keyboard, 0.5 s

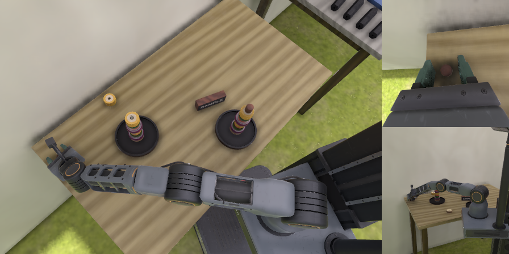R -378 972 261, -61 60 51, 63 -2 77, 51. Base. Camera 1000, 8 93 36, 100 -8 0

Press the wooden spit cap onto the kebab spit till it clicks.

> a2 f4 w1 x38
